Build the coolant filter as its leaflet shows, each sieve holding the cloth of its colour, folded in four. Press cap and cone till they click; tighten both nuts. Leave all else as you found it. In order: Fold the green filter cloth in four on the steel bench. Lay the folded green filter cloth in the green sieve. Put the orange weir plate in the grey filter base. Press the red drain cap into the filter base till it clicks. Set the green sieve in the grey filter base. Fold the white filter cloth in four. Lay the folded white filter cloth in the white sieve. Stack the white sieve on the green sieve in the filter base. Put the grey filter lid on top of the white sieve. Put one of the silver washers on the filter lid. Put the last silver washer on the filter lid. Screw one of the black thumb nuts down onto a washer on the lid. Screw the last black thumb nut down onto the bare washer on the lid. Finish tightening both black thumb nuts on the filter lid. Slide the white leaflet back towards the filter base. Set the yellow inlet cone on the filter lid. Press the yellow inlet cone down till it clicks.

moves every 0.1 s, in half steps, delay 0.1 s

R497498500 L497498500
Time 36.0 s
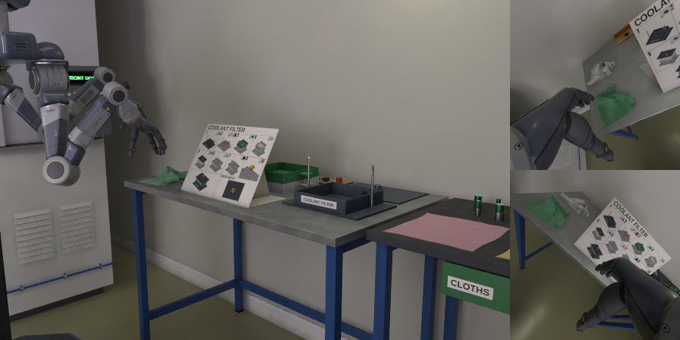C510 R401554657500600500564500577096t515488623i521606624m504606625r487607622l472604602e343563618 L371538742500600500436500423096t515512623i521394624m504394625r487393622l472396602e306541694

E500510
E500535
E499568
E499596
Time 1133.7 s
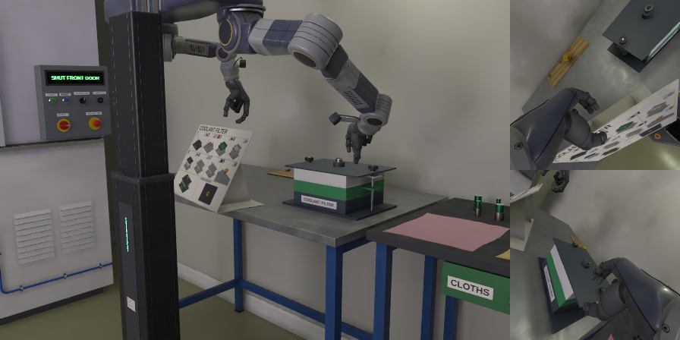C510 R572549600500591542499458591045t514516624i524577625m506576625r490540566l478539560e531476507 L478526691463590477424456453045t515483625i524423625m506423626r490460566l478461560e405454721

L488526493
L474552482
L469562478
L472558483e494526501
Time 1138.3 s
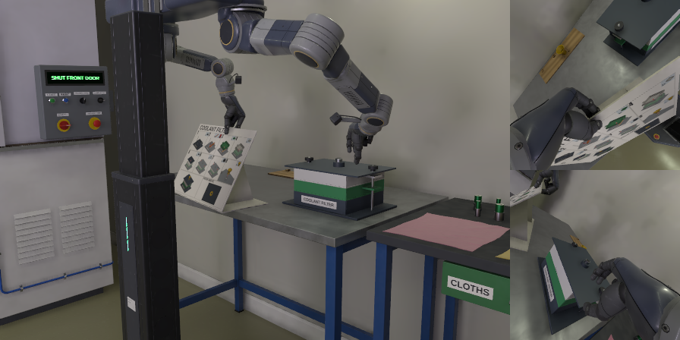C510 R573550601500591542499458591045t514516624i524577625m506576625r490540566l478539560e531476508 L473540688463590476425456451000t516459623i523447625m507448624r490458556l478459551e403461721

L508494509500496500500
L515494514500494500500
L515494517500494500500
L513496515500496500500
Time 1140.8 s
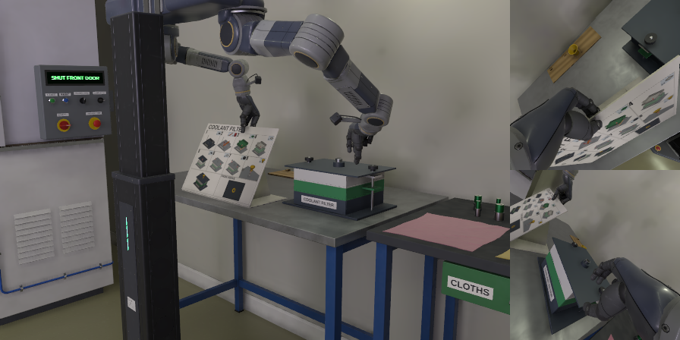C510 R573550601500591542499458591045t514516624i524577625m506576625r490540566l478539560e530476507 L488540702466590471432456442000t516459623i523447625m507448624r490457556l478458551e413463723

hold
L497500500t501482493i498509496m499510495
Lt501500500i500501500m501500500
Lt500501500i500498500m501499500
Lt500502500i500497500m501497500
L497500498t500503500i500496500m500496500
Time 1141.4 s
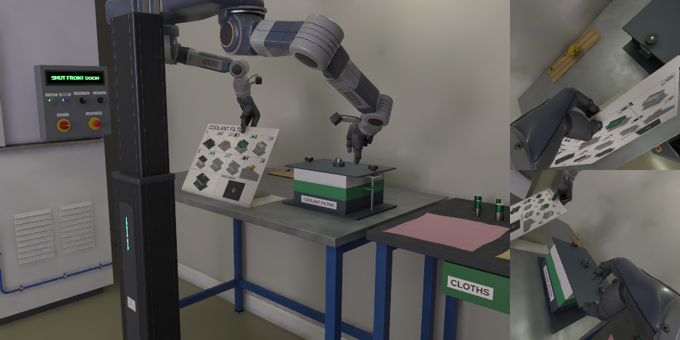C510 R573550601500591542499458591045t514516624i524577625m506576625r490540566l478539560e530476507 L488540702467590471432456442000t516462624i523446625m507447625r490457556l478458551e413464723

Lt500507500i500492500m500491500r500501502l500501501
Lt500516500i500484500m500484500r500502506l501503503
Lt500522500i500478500m500478500r500501504l500501504
Lt500527500i500474500m500474500r500503504l501501503
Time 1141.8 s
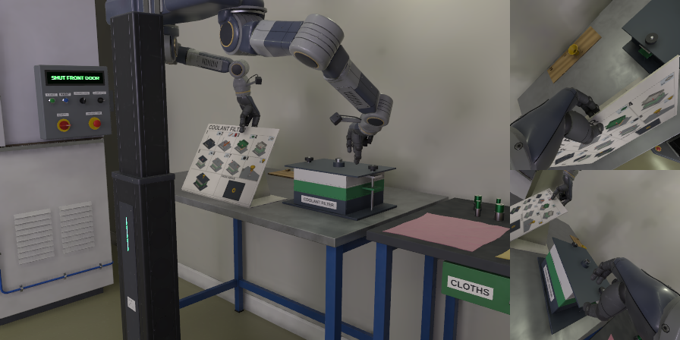C510 R573550601500591542499458591045t514516624i524577625m506576625r490540566l478539560e531476507 L488540702466590471432456442016t516469624i523438625m507437625r490458558l478459552e413464723

Lt500527500i500474500m500474500r500501505l501501506
Lm500482500
hold
Li500497500r500500502
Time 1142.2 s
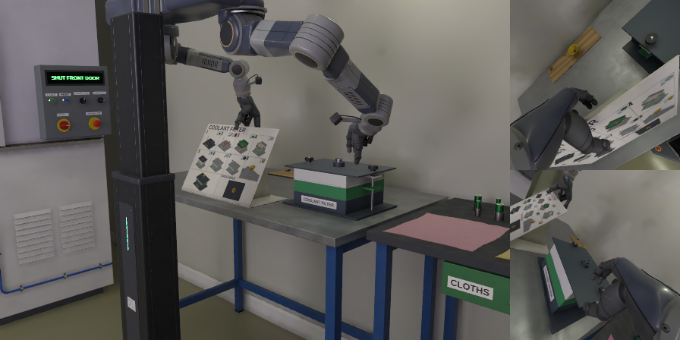C510 R573550601500591542499458591045t514516624i524577625m506576625r490540566l478539560e531476507 L488540702466590471432456442078t516500624i523406625m507407625r490460564l479461558e413464723

Lr500500501
hold
hold
L508470509
L519442518e513468500
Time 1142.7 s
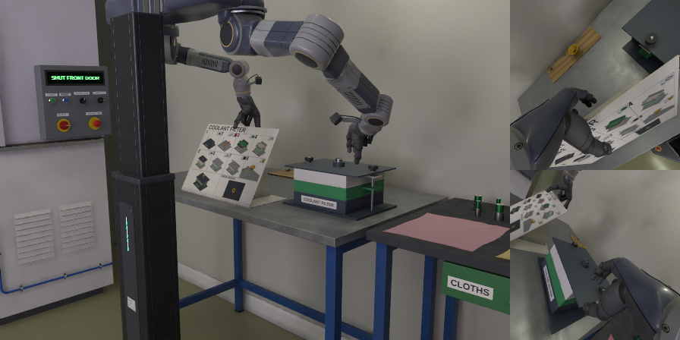C510 R573550601500591542499458591045t514516624i524577625m506576625r490540566l478539560e531476507 L489540702466590471432456442085t515503624i523403625m507404625r490460566l479461559e413464723

L522430520
L521436519
L511462511
hold
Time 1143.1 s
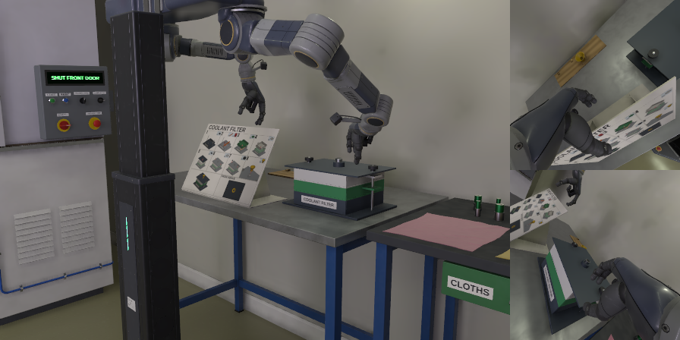C510 R573550601500591542499458591045t514516624i524577625m506576625r490540566l478539560e531476507 L494526706467590471432456442085t515503624i523403625m507404625r490460566l479461559e415457723

hold
hold
L497498498
hold
B505500500
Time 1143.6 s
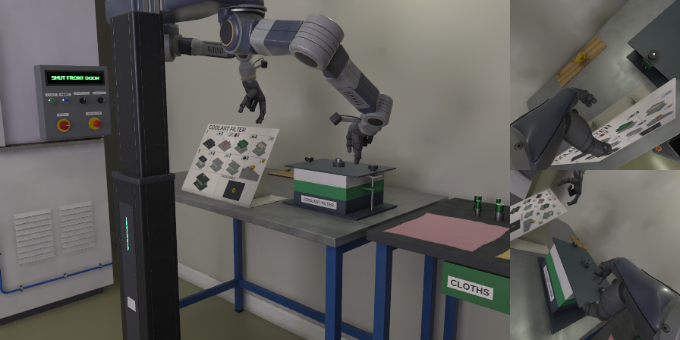C510 R573550601500591542499458591045t514516624i524577625m506576625r490540566l478539560e531476507 L494525706466590471432456442085t515503624i523403625m507404625r490460566l479461559e416457722

B515500500
B526500500
B535500500
B543500501
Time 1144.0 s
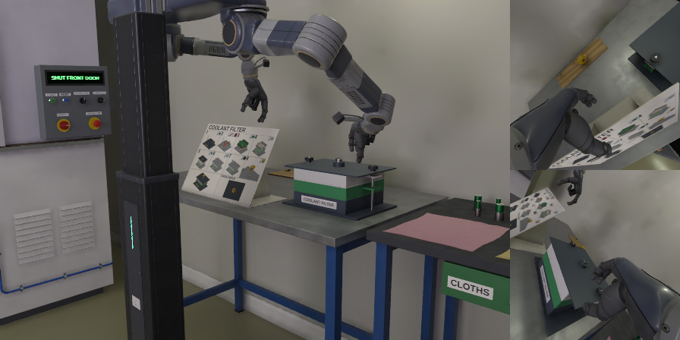C510 R576549604500590543499457590045t514516624i524577625m506576625r490540566l478539560e535476511 L497525709467590472432456441085t515503624i523403625m507404625r490460566l479461559e420457727

L505504507 B548500501
B550500500
B550500500
B547500500
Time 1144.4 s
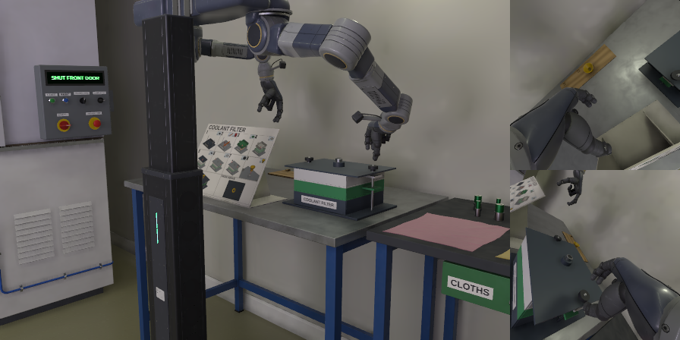C510 R593550619500591542499458591045t514516624i524577625m506576625r490540566l478539560e551476525 L514526725466590471432456442085t515503624i523403625m507404625r490460566l479461559e435457740

B542500500
B535500501
B527501501
B517500500
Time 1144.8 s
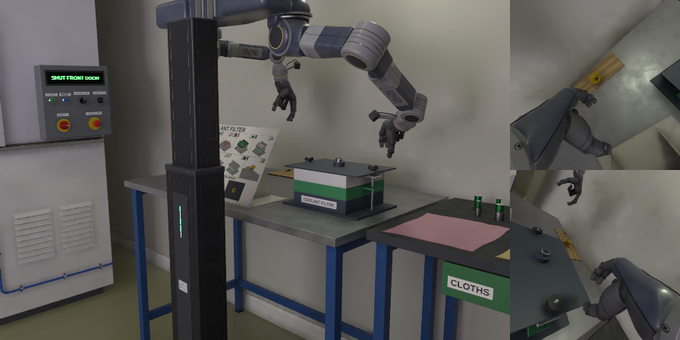C510 R607550632499591542499458591045t514516624i524577625m506576625r490540566l478539560e564476538 L528526737466590471432456442085t515503624i523403625m507404625r490460566l479461559e449457753

L492496497501500498500
hold
hold
hold
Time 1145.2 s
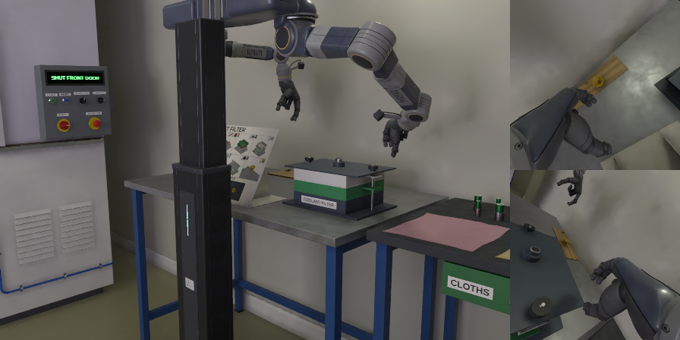C510 R610550634500591542499458591045t514516624i524577625m506576625r490540566l478539560e567476540 L530525740467590471432456441085t515503624i523403625m507404625r490460566l479461559e452456756

hold
hold
hold
hold
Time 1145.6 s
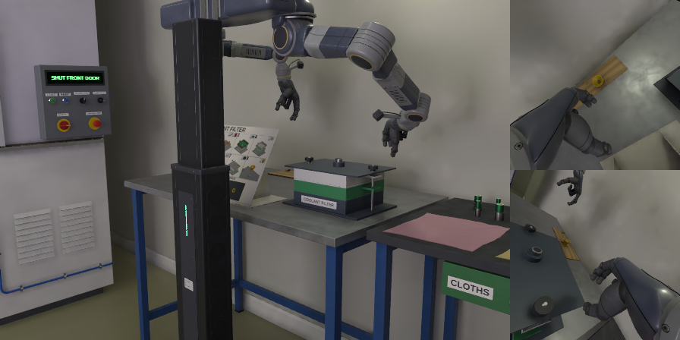C510 R609550634500591542499458591045t514516624i524577625m506576625r490540566l478539560e568476541 L530525740467590471432456441085t515503624i523403625m507404625r490460566l479461559e452457755

hold
hold
L517520514505506494500
L538544532510510487500
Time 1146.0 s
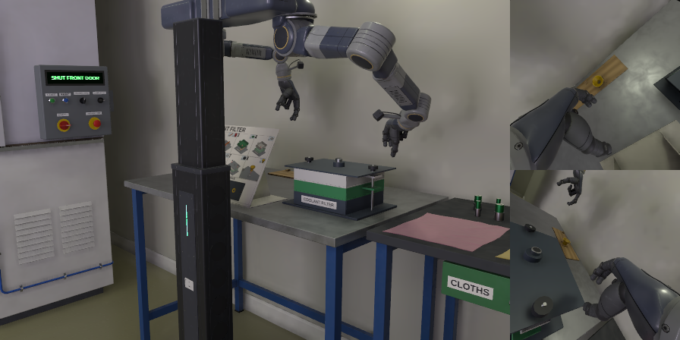C510 R609549634500591542499458591045t514516624i524577625m506576625r490540566l478539560e567476541 L531526740467590472431457441085t515503624i523403625m507404625r490460566l479461559e453458756

R500500503 L544552537510512485500
L544550537510512485500e516534502
Re502502501 L541550535512512484500e518530499
L541548532512512484500e518536499
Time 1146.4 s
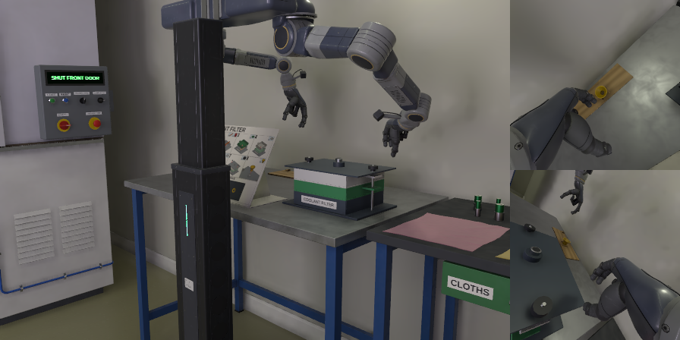C510 R610550634500591542499458591045t514516624i524577625m506576625r490540566l478539560e568476541 L540536748474594480423467445085t515503624i523403625m507404625r490460566l479461559e456464756

L541548532512512484500e517540498
L538546532512512484500e515538497
L524530521506508489500e510524497
hold
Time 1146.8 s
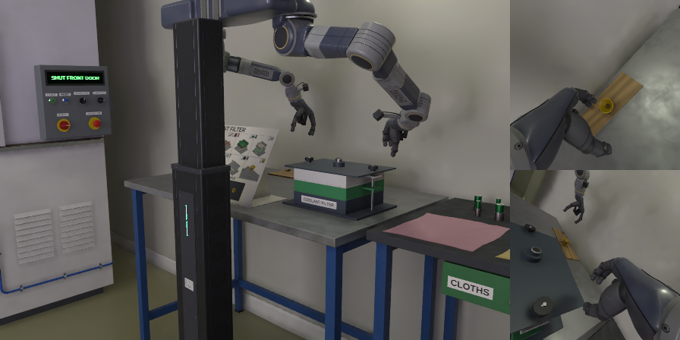C510 R609550634500591542499458591045t514516624i524577625m506576625r490540566l478539560e567476541 L550547755483598490415481450085t515503624i523403625m507404625r490460566l479461559e459472756

L497500500501500498500
L496498499
L497502500501500498500
L509524507502504494500
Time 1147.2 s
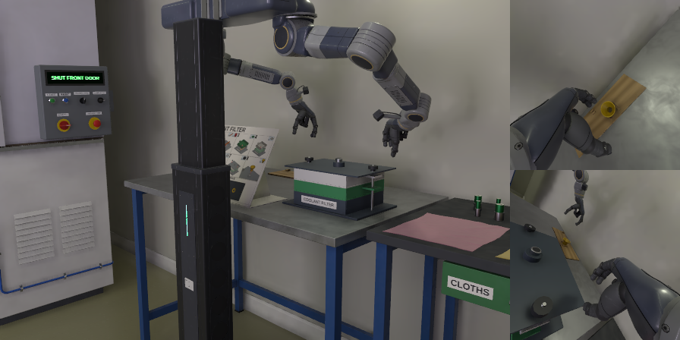C510 R609550634500591542499458591045t514516624i524577625m506576625r490540566l478539560e567476541 L551548756485598491415483451085t515503624i523403625m507404625r490460566l479461559e460473756

L518548516505508491500
L522558520505510491500
L522560520506510489500e515540491
L521560519506510489500e517534491
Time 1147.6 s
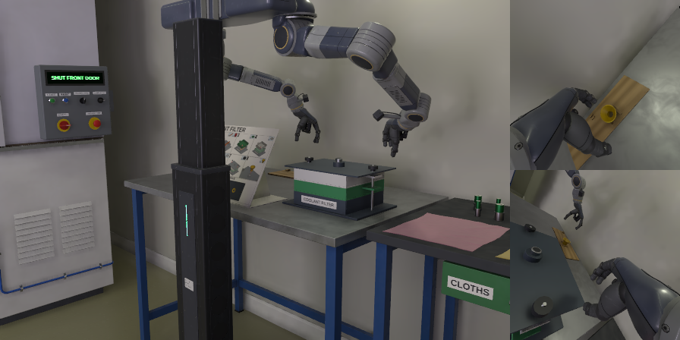C510 R609550634500591542499458591045t514516624i524577625m506576625r490540566l478539560e567476541 L555557759489599494411488455085t515503624i523403625m507404625r490460566l479461559e461479754

L521558519504510488500
L522558520504510488500
L519554518506510489500
L511532511
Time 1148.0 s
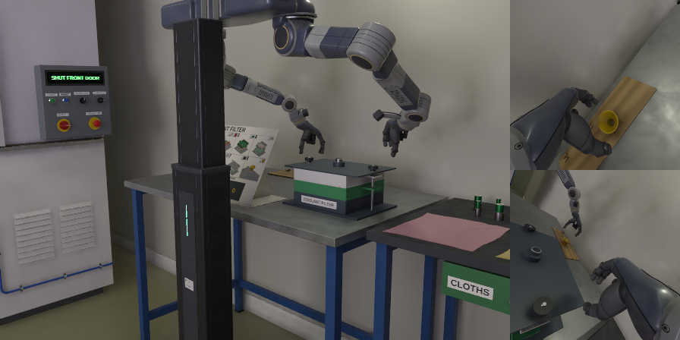C510 R609550634500591542499458591045t514516624i524577625m506576625r490540566l478539560e567476541 L561570764497600498408497462085t515503624i523403625m507404625r490460566l479461559e465488752

L502510504
L497498500501500498500
hold
L496502499
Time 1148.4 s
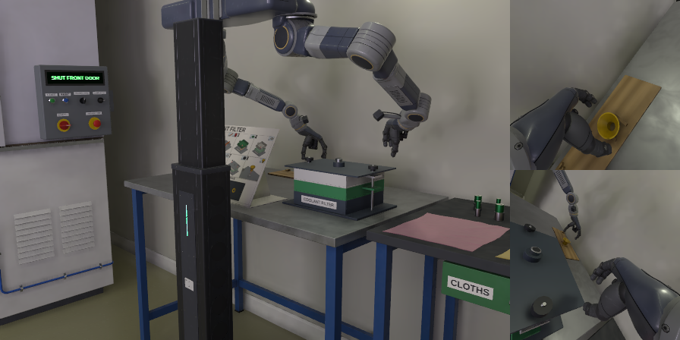C510 R610550634500591542499458591045t514516624i524577625m506576625r490540566l478539560e567476541 L563575766500600500407500465085t515503624i523403625m507404625r490460566l479461559e466491751

L497516500
L499532502
L499540504e516518490
L499540504e516514490
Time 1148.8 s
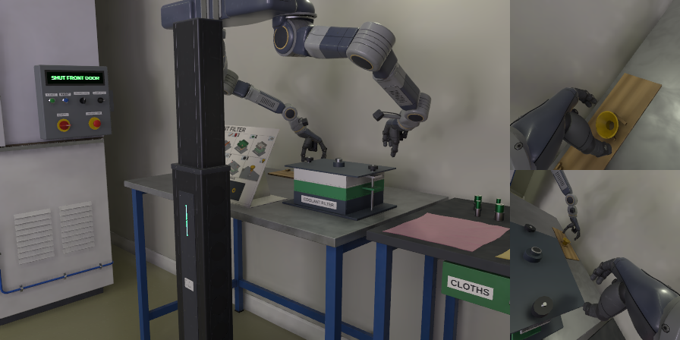C510 R609550634500591542499458591045t514516624i524577625m506576625r490540566l478539560e567476541 L563578766500600500407500464085t515503624i523403625m507404625r490460566l479461559e467493750

L499532502
L496526499
L497522498
L498522499
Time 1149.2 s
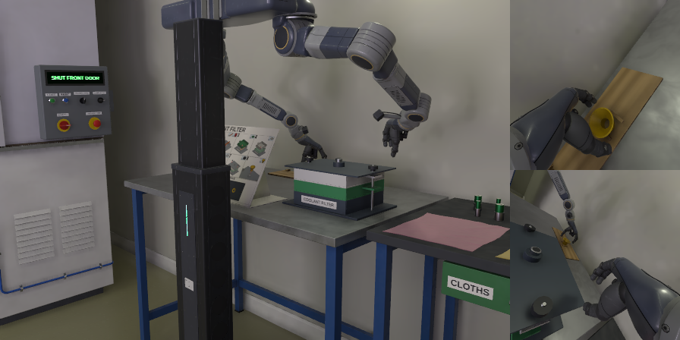C510 R610550634500591542499458591045t514516624i524577625m506576625r490540566l478539560e567476541 L563586767500600500407500464085t515503624i523403625m507404625r490460566l479461559e470497748

L497514500
hold
hold
Lt500494500i500504500m500505500
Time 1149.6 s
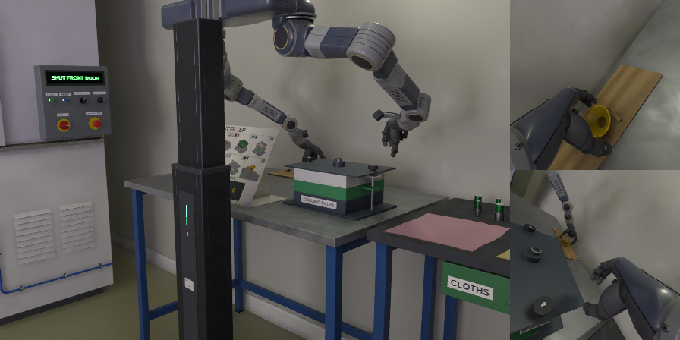C510 R610550634500591542499458591045t514516624i524577625m506576625r490540566l478539560e567476541 L563589767500600500407500464085t515503624i523403625m507404625r490460566l479461559e471499746

Li500505500m500506500
Lt499494500i500505500
Lt499494500i500505500m500505500
Lt500494500i500505500m500505500
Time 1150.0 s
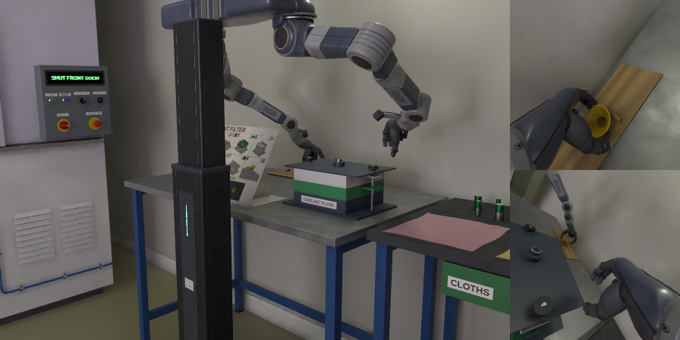C510 R609550634500591542499458591045t514516624i524577625m506576625r490540566l478539560e567476541 L563589767500600500407500464072t515496624i523409625m507410625r490460566l479461559e471499746

Lt500494500i500505500m500505500
Lt500495500i500505500m500505500
Lt500495500i500505500m500505500
Lt500495500i500505500m500505500
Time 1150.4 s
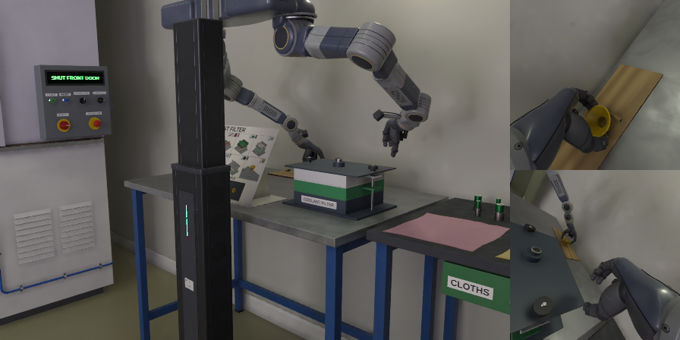C510 R609550634500591542499458591045t514516624i524577625m506576625r490540566l478539560e567476541 L563589767500600500407500464060t515490624i523415625m507416625r490460566l479461559e471499746

Lt500496500i500505500m500505500
Lt500499500i500501500m500500501
Lt500491500i500503500m500503500r500499499l500499499
Lt501482498i500507499m500507498r500500497l500500498
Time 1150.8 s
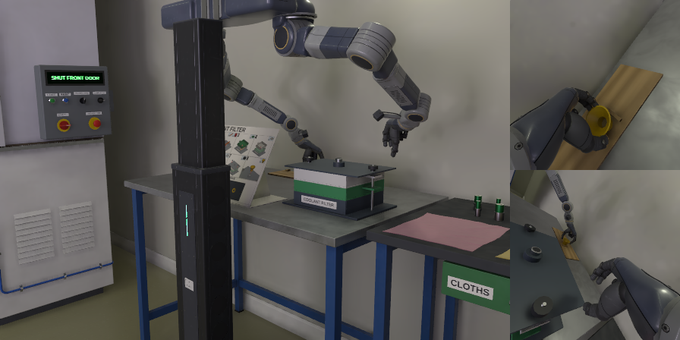C510 R609550634500591542499458591045t514516624i524577625m506576625r490540566l478539560e567476541 L563589767500600500407500464056t515489624i524418625m507418626r490460566l479461559e471499746

Lt501477497i499510499m499510498l501500497
Li499511499r500500497l501500497
Lt502478496i499513499m500512498r500500497
Lm500512498r500500497l501500498
Lr500500497l500500498
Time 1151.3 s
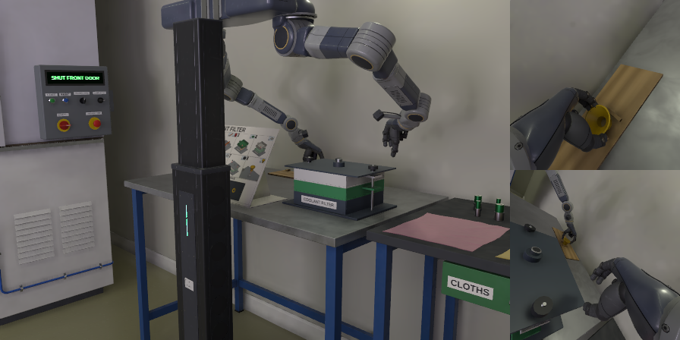C510 R609550634500591542499458591045t514516624i524577625m506576625r490540566l478539560e567476541 L563589767500600500407500464051t515485624i524419625m506420625r490460561l479461556e471499746

Lt501479496l500500498
Lr500499497l500500498
L498492499
L498486499m500510498l500499498
L498484499
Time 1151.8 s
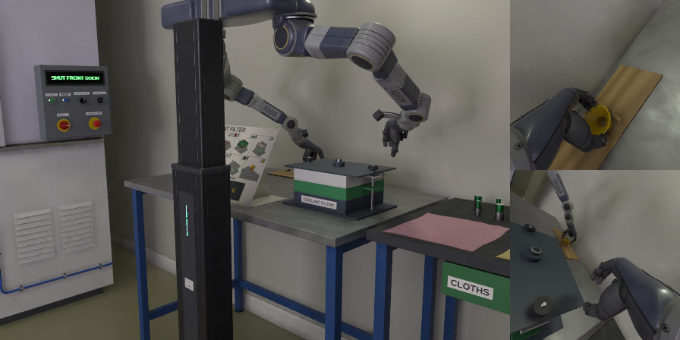C510 R609550634500591542499458591045t514516624i524577625m506576625r490540566l478539560e567476541 L563589767500600500407500464050t515486624i524420625m506421625r490459558l479461553e471499746

L496484499r500499499
L496476499
L497470500r500499499l500499499
L498468499e495480509
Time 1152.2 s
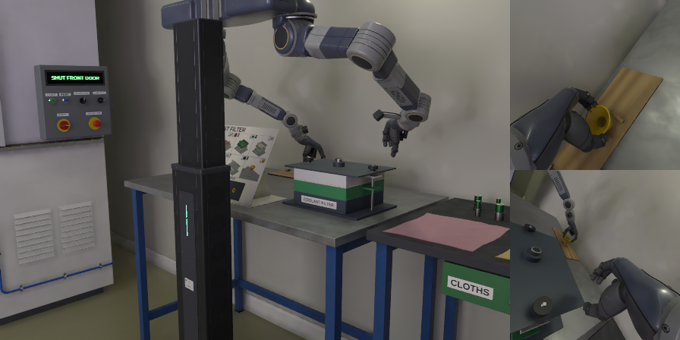C510 R609550634500591542499458591045t514516624i524577625m506576625r490540566l478539560e567476541 L563584767500600500407500464050t515486624i524420625m506421625r490459557l479460551e469497748

L495466496e494476511
L495454483500504500500r499498499l500499500e487474513
L494442469500506500500e480470515
L493438464500508500500e479468514
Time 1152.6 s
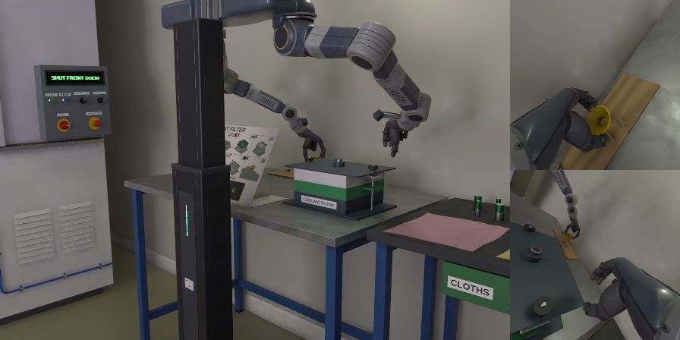C510 R610550634500591542499458591045t514516624i524577625m506576625r490540566l478539560e567476541 L562575764500600500406500466050t515485624i524420625m506421625r490457556l478458551e467492750

L493438464500508500500e483468512
L493438464498508499500e486468512
L494444465497508500500
L495466478499504502500
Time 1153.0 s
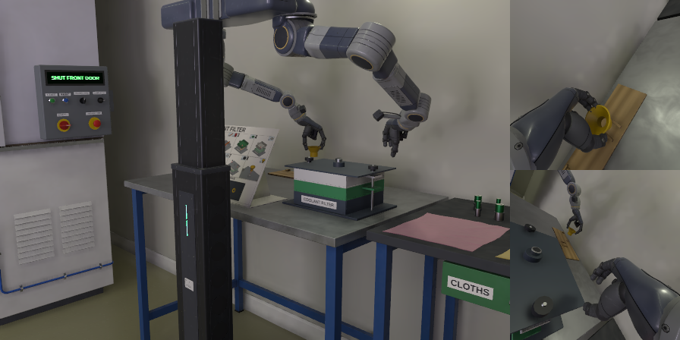C510 R609550634500591542499458591045t514516624i524577625m506576625r490540566l478539560e567476541 L561560756500600500404500472050t515485624i524420625m506421625r490457556l478458551e462483754

L496488492
hold
hold
hold
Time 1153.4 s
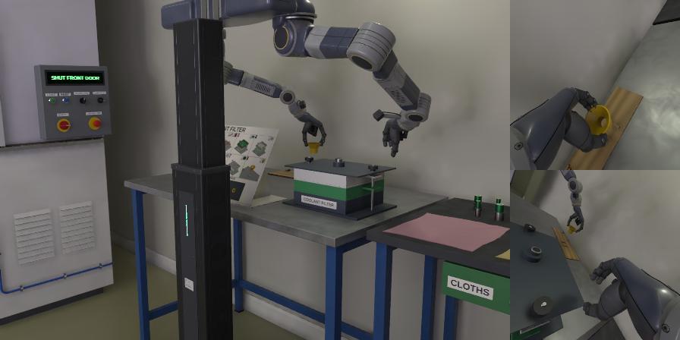C510 R610550634500591542499458591045t514516624i524577625m506576625r490540566l478539560e567476541 L561559755500600500404500473050t515485624i524420625m506421625r490457556l478458551e461482754

hold
L502484466500504500500
L506470434500508500500
L508464422501510498500
L506464421500512500500e517488501
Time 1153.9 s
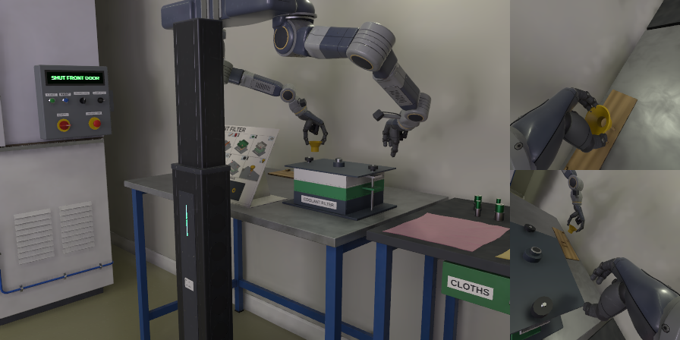C510 R609550634500591542499458591045t514516624i524577625m506576625r490540566l478539560e567476541 L562556748500600500403500476050t515485624i524420625m506421625r490457556l478458551e462482754

L506466421500512500500e524482501
L507466424500510500500
L507466424500510500500
L507466424500510500500
